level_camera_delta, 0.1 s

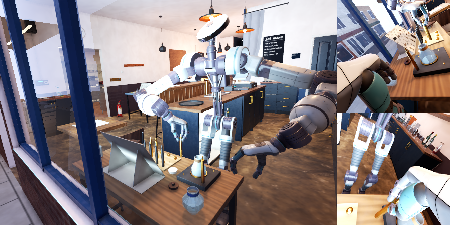R 50 414 1074, 5 100 1, 95 -5 30, 5, tips 22 44 154, 34 69 155, 9 71 155. L 313 448 709, -26 97 6, 95 26 -19, 68, tips 21 -14 153, 34 -102 155, 9 -102 154. Base. Camera 1338, -1 22 98, 100 6 0

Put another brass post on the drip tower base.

R508498480501470501495t501519494i499492497m499489495 L500499500500500500501t500500500i500500500 B500500500
